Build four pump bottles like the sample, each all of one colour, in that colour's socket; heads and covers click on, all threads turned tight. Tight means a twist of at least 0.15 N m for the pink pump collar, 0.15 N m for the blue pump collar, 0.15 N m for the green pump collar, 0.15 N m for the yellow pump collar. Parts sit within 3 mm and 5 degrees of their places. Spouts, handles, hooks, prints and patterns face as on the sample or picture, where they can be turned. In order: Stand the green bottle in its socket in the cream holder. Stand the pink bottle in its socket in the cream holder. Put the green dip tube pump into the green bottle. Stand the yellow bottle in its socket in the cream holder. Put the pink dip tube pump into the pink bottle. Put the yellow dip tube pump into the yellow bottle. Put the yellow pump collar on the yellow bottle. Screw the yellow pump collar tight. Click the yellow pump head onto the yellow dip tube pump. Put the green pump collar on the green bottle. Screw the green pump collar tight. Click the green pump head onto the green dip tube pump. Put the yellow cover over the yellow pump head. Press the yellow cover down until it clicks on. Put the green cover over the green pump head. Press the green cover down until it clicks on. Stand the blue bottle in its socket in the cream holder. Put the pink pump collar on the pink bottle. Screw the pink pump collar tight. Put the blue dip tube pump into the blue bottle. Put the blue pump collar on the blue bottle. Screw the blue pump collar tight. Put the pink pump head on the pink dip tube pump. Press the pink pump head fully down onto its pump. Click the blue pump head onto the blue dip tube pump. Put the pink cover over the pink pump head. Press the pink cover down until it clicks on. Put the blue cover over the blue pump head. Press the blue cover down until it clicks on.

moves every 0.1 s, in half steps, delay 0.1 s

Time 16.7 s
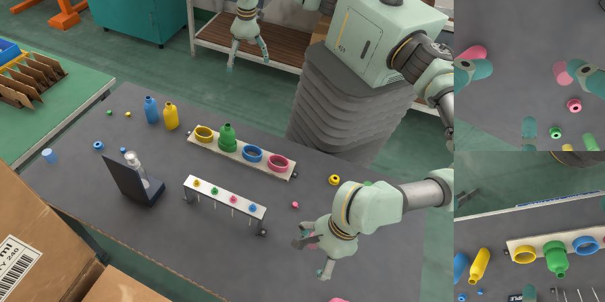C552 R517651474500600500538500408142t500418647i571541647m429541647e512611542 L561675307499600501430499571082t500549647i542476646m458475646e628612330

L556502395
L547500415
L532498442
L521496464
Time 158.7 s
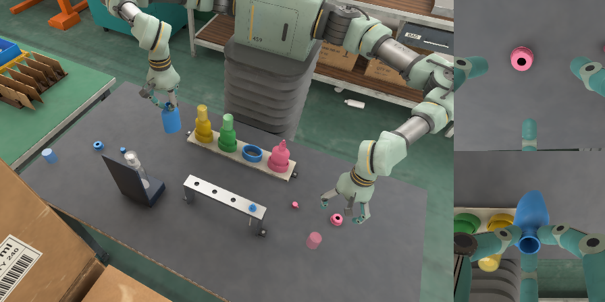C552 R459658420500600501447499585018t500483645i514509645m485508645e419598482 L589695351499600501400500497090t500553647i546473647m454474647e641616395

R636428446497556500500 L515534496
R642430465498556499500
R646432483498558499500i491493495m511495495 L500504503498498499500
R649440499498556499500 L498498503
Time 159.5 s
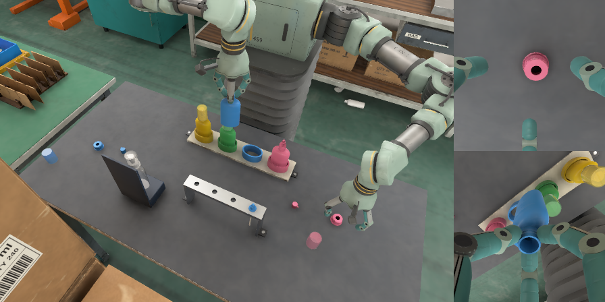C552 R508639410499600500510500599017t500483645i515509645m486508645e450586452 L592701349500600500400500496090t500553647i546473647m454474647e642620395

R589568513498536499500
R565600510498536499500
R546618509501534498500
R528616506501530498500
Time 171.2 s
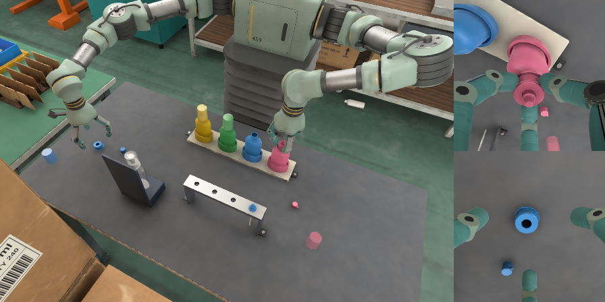C552 R382700424500600500538500593090t500447647i546526647m454527647e415625485 L549681400500600500588500547024t500520646i517490645m482490645e612593388

hold
hold
hold
L503500500500478500500t500494498i493505497m507504497
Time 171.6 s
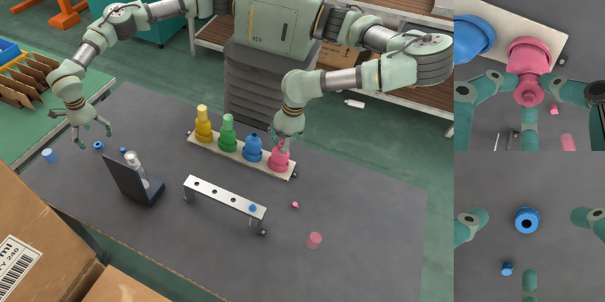C552 R382700424500600500538500593090t500447647i546526647m454527647e415625485 L548681400500600500592500539024t500520646i517490645m482490645e612593388

L503500500500450500500t500499500i499500500m501500500e497504498
L503498500500408500500t500501500i501499500m499499500
L502498501500378500500t500503500i502498500m497499500
L502498501500358500500t500504500i502498500m496499500
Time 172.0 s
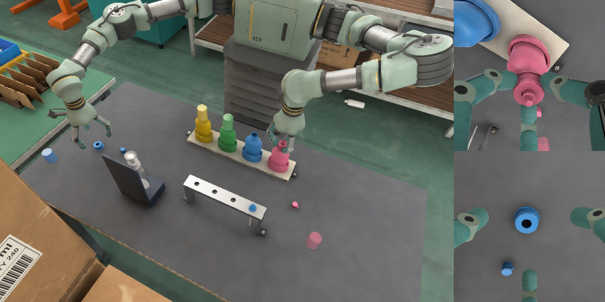C552 R382700424500600500538500593090t500447647i546526647m454527647e415625485 L548681400500600500574500568028t500521646i520489646m481488646e612593388

L502496501500352500500t500505500i503497500m495498500
L502494501500350500500t500505500i503498500
L502496501500350500500i503499500
L502498501500350500500m499499501
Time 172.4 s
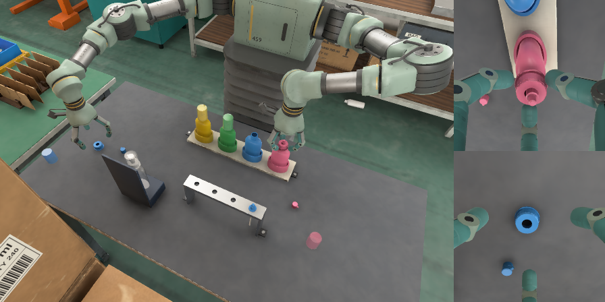C552 R382700424500600500538500593090t500447647i546526647m454527647e415625485 L548681400500600500495500600038t500527646i523486646m476486646e613597387

L502498501499350502500e505524496
L502498501499350502500
L502498501500350500500
L503498502500350500500
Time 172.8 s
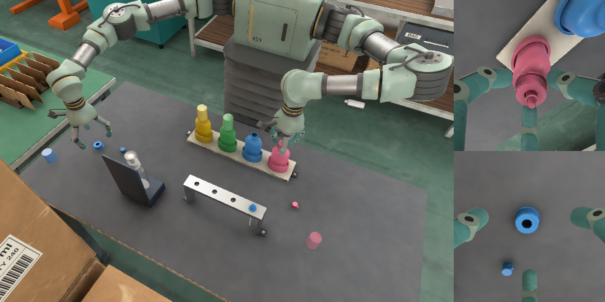C552 R382700424500600500538500593090t500447647i546526647m454527647e415625485 L548681400500600500419500558040t500528646i524486646m475485647e615602386

L503498502500350500500
L503498502500350500500
L502498501500350500500
L502498501500350500500
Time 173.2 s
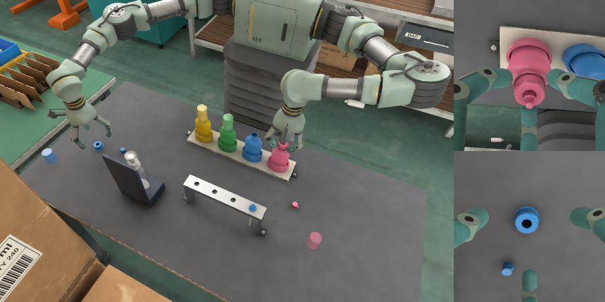C552 R382700424500600500538500593090t500447647i546526647m454527647e415625485 L548681400500600500404500473040t500528646i524486646m475485647e616607385

L502498501500350500500
L502498501500350500500e500528497
L502498501500350500500
L502498501500350500500
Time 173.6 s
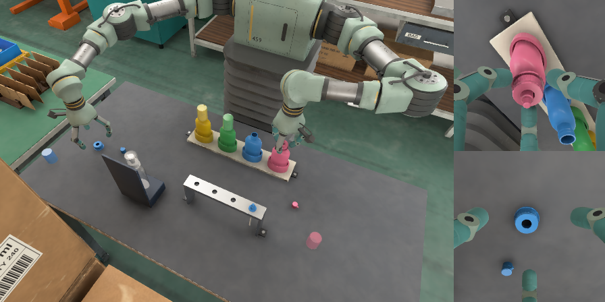C552 R382700424500600501538499593090t500447647i546526647m454527647e415625485 L548681400500600500461500408040t500528646i524486646m475485647e617613385

L503500502500350500500
L503500502500350500500
L502498501500350500500
L502498501500350500500
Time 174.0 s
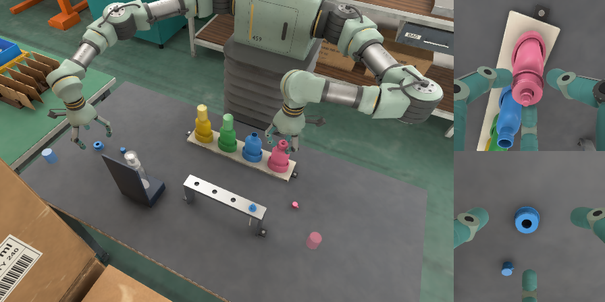C552 R382700424500600500538500593090t500447647i546526647m454527647e415624485 L548681400500600500548500412040t500528646i524486646m475485647e617619385

L500498503500354500500
L502498504500372500500e497530500
L502498504500396500500
L502498501500434500500
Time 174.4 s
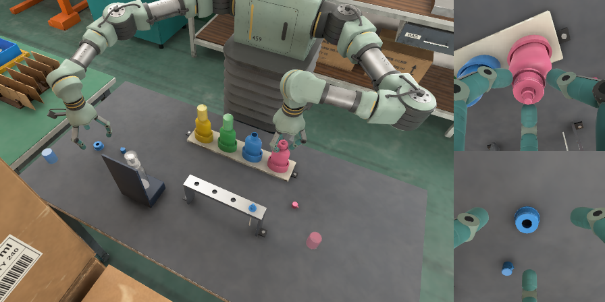C552 R382700424500600500538500593090t500447647i546526647m454527647e415624485 L548681400500600500597500476040t500528646i524486646m475485647e617625385

hold
L502498501
hold
hold
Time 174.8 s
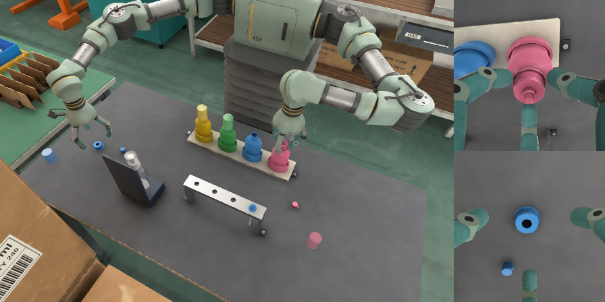C552 R382700424500600500538500593090t500447647i546526647m454527647e415624485 L548681400500600500600500497040t500528646i524486646m475485647e617627385

L503498502500496500500t500496501i497502501m504503500
L503498502500490500500
L502498501500486500500t500496500i496502500m504503500
Lt500494500i495503500m505503500
L502498501500510500500t500494500i495503500
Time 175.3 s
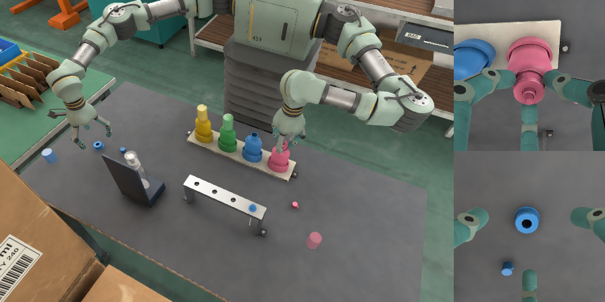C552 R382700424500600500538500593090t500447647i546526647m454527647e415624485 L548681400500600500600500503032t500524647i521488647m480488647e617628385

L502498501500538500500t500497500i498501500m505503500
L502498501499580502500t500497498i496502498m503502498
L502498501499616502500t500492496i490506495m509505495
L503498502499640502500t500489495i487509493m512506493
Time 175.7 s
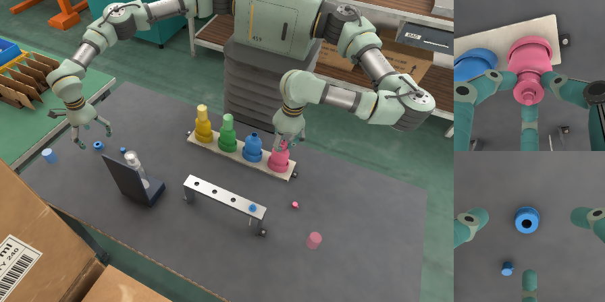C552 R382700424500600500538500593090t500447647i546526647m454527647e415624485 L548681400500600500597500475027t500521647i519488647m482490647e617626385

L503498502500648500500m512506494
L502498501500650500500t500489496i487509494m513507494
L502498501500650500500t500488495i485510492m515508493
L502498501500650500500t500486494i483511491m516509492e496458499
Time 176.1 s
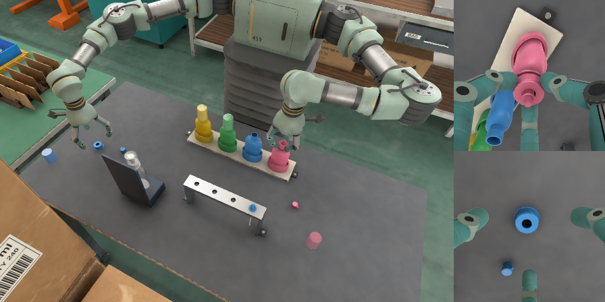C552 R382700424500600500538500593090t500447647i546526647m454527647e415624485 L548681400500600501543501410025t500520646i518489646m483490646e617620385

L502498501499650502500
L502498501499650502500
L503496502499650502500t500487494i484511491
L503498502500650500500
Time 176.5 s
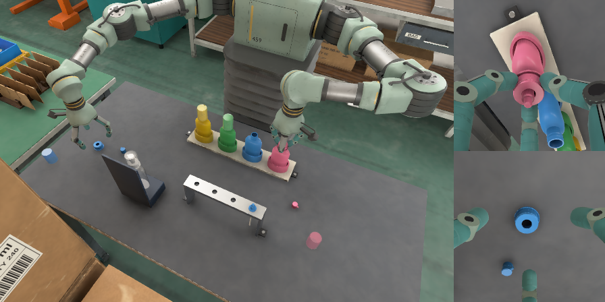C552 R382700424500600500538500593090t500447647i546526647m454527647e415625485 L548681400500600500456500410025t500520646i518489646m483490646e617614385

L503498502498650499500
L502498501500650500500
L502498501499650502500
L502498501499650502500
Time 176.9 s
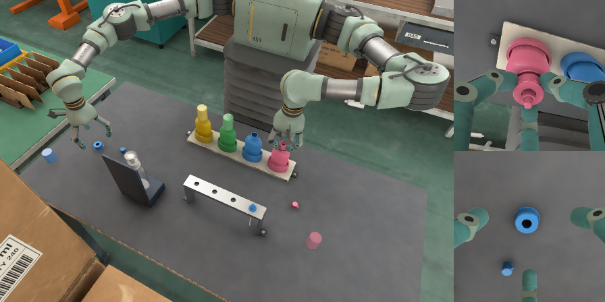C552 R382700424500600500538500593090t500447647i546526647m454527647e415625485 L548681400500600500402500478025t500520646i518489646m483490646e616608385

L502498501499650502500e490466503
L503498502500650500500
L503498500500650500500
L503498500500650500500
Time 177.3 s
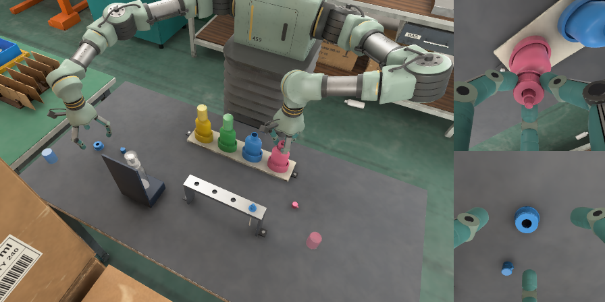C552 R382700424500600500538500593090t500447647i546526647m454527647e415625485 L548682400500600500422500563025t500520646i518489646m483490646e615603386

L502498501500650500500
L502498501499650502500
L502498501499650502500
L503498502499650502500
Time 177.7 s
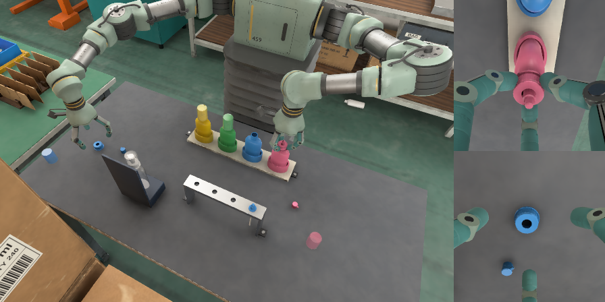C552 R382700424500600500538500593090t500447647i546526647m454527647e415625485 L548682400500600500500500600025t500520646i518489646m483490646e613598387

L503498502500646500500
L502498501500630500500
L502498501500604500500e485480504
L502498501500566500500
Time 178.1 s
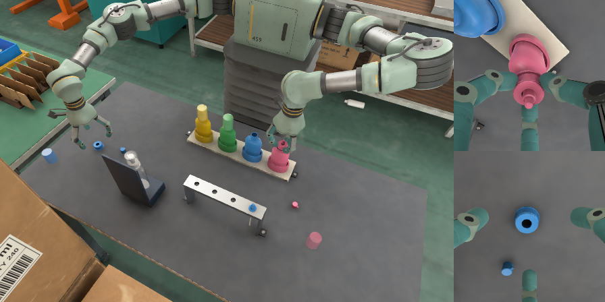C552 R382700424500600500538500593090t500447647i546526647m454527647e415625485 L548682400500600501574500567025t500520646i518489646m483490646e612595387

Lt500491496i489509494m511505495
hold
hold
hold
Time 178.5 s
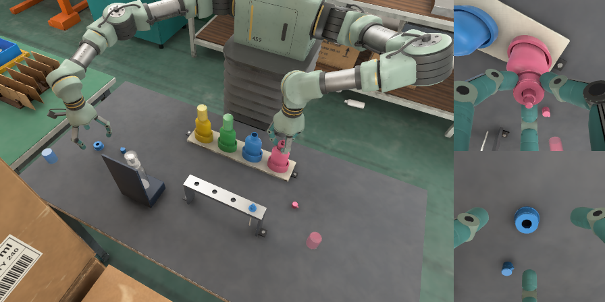C552 R382700424500600500538500593090t500447647i546526647m454527647e415625485 L548682400500600501586500550025t500521646i519490646m483490646e611592388

L502498501499478502500t500495498i494504497m506503497
L502498501499450502500t500499500i499500500m500501500
L503498502500410500500t500502500i501499500m498499500
L503498502500380500500t500503500i502499500m497499500
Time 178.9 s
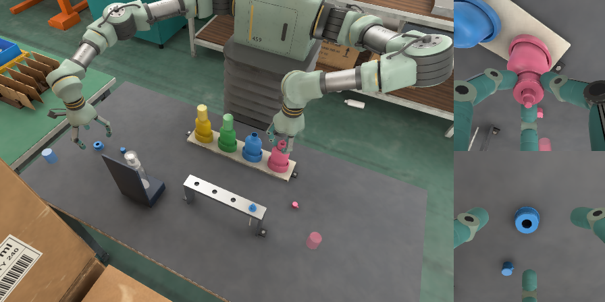C552 R382700424500600500538500593090t500447647i546526647m454527647e415625485 L548682400499600500577500564027t500521647i520489647m482489646e611593388

L503498502500360500500t500504500i503498500m497499500
L502498501500354500500t500505500i504497500m495497500
L502498501500352500500t500504500
L502498501500352500500m497498500e504522495
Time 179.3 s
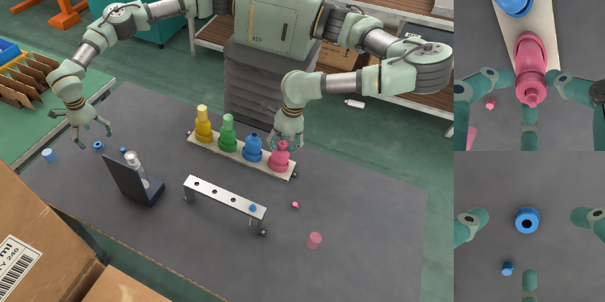C552 R382700424500600500538500593090t500447647i546526647m454527647e415625485 L548682400500600500506500600037t500527647i523487647m478487646e613597387

L503498502500350500500m498499500
L503498502500350500500
L503498502500352500500
L502498501500352500500
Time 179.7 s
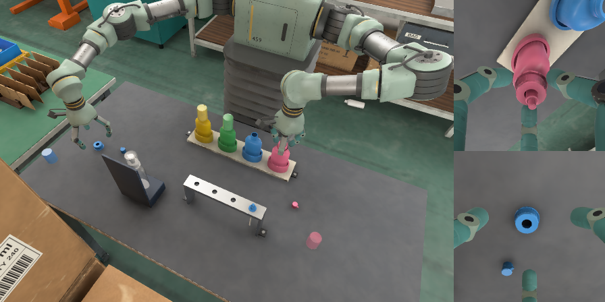C552 R382700424500600500538500593090t500447647i546526647m454527647e415625485 L548682400500600500426500567040t500528647i525486647m476486646e614601386

L502498501500352500500
L502498501500352500500
L503498502500352500500
L503498502500352500500
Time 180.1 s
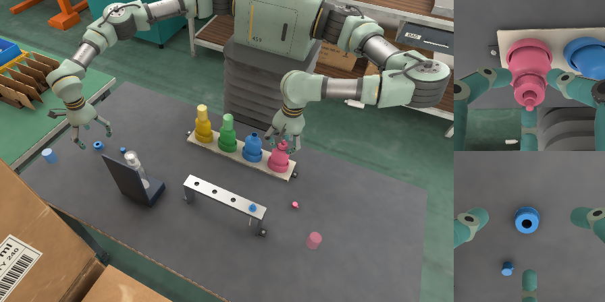C552 R382700424500600500538500593090t500447647i546526647m454527647e415625485 L548682400500600500401500485041t500528647i525486647m475486646e616607385

L502498501500350500500e500528497
L502498501500350500500
L502498501500352500500
L503498502500352500500
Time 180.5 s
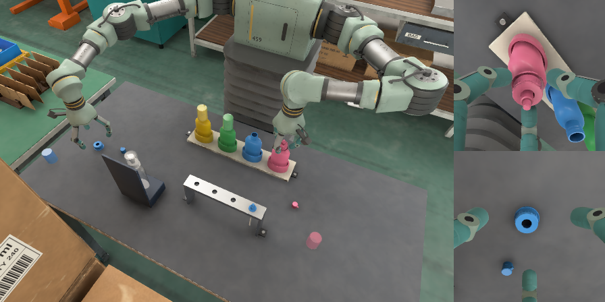C552 R382700424500600500538500593090t500447647i546526647m454527647e415624485 L548682400500600500449500414041t500528647i525486647m475486646e617612385

L503498502500352500500
L502498501500352500500
L502498501500352500500
L502498501500352500500
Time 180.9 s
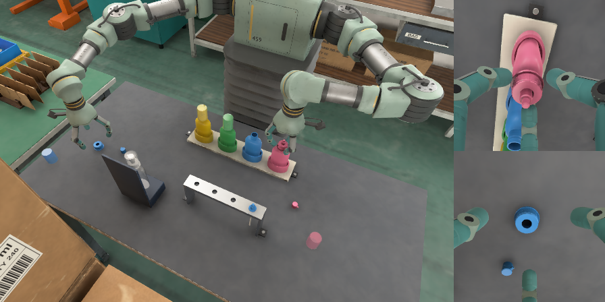C552 R382700424500600500538500593090t500447647i546526647m454527647e415624485 L548682400500600500535500406041t500528647i525486647m475486646e617618385

L502498501500352500500e497534500
L502498501500354500500
L500498503500372500500
L502498504500396500500
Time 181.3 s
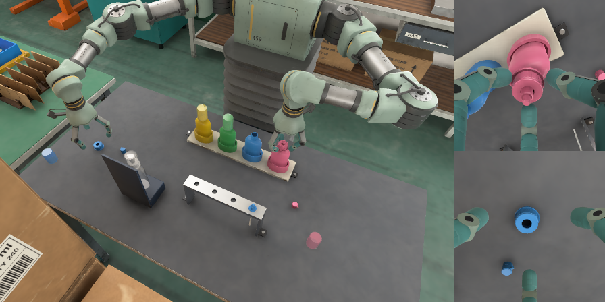C552 R382699424500600500538500593090t500447647i546526647m454527647e415624485 L548682400500600500594500467041t500528647i525486647m475486646e617624385

L503498502500434500500
L503498502
hold
L502498501
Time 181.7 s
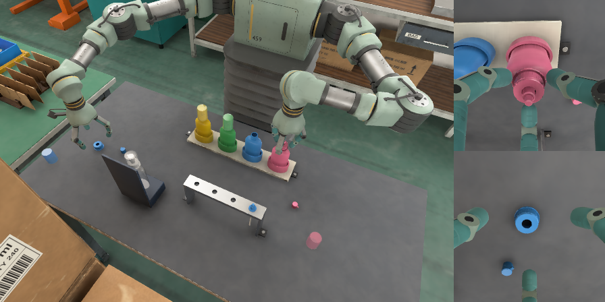C552 R382700424500600500538500593090t500447647i546526647m454527647e415624485 L548682400500600500600500504041t500528647i525486647m475486646e617628385

hold
L502498501500500500500t500495500i496502500m503502500
L502498501500494500500i495503500m504503500
L502498501500490500500t500495500i495503500
L502498501500486500500t500495500i495503500m504502500
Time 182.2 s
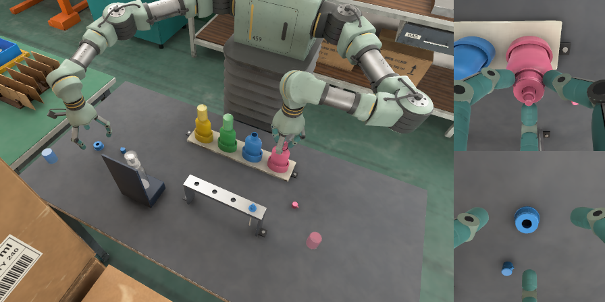C552 R382700424500600500538500593090t500447647i546526647m454527647e415624485 L548682400500600500600500506033t500524647i521488647m478487646e617628385

Lt500499500i499501500m504502500
L503498502500510500500m504502500
L503498502500540500500m504502500
L503498502500580500500m502501500
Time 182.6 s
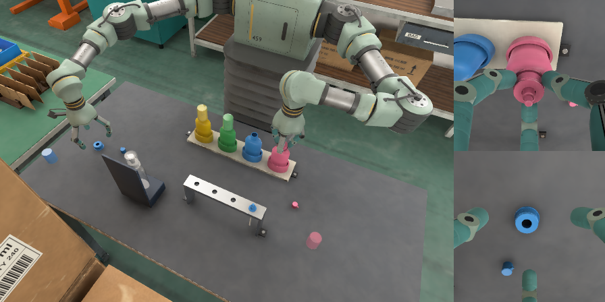C552 R382700424500600500538500593090t500447647i546526647m454527647e415624485 L548682400500600500600500507029t500523647i520488647m482490647e617629385

L502498501500616500500t500492497i490505496m507504497
L502500501499638502500t500487495i484510492m513507493
L502498501499646502500t500484493i481512489m517509490
Re504504488 L502498501500648500500t500484493i481514489m519510489e498458499
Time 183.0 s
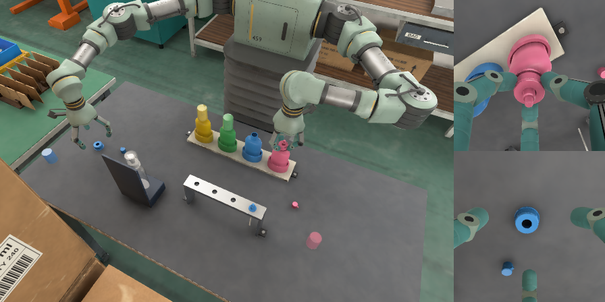C552 R382700424500600500538500593090t500447647i546526647m454527647e415624485 L548682400500600500582500443025t500521646i518488647m483491646e617624385

L502498501500648500500i481514489m519510489
L502498501500648500500
L502496501500648500500t500484492
L502498501500648500500
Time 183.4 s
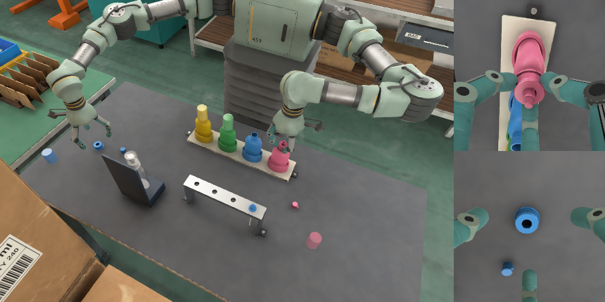C552 R382700424500600500538500593090t500447647i546526647m454527647e415624485 L548682400500600500508500400024t500521646i517488646m483491646e617617385

L503498502500648500500
L503498502499648502500
L503498502499648502500i482515489m520509489e493462503
L502498501500648500500
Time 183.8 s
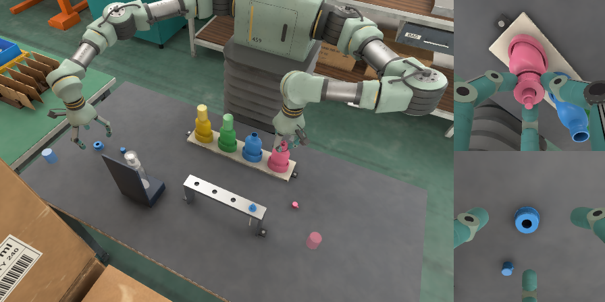C552 R382700424500600500538500593090t500447647i546526647m454527647e415624485 L548682400500600500428500431024t500521646i518488646m483491646e616612385

L502498501500648500500
L502498501500648500500
L502498501499648502500
L502498501499648502500
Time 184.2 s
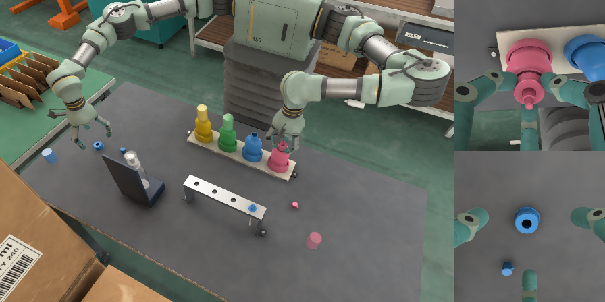C552 R382700424500600500538500593090t500447647i546526647m454527647e415624485 L548682400500600500403500523024t500520646i518489646m484491646e615605386

L502498501499648502500
L504498501500648500500
L503498502500648500500
L502498501500648500500
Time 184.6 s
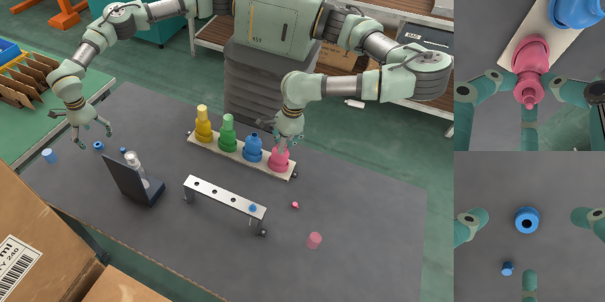C552 R382700424500600500538500593090t500447647i546526647m454527647e415624485 L548682400500600500446499584024t500520646i518489647m484491646e614602386

L502498501499646502500e486468505
L502498501499628502500
L502498501499604502500
L502498501500564500500
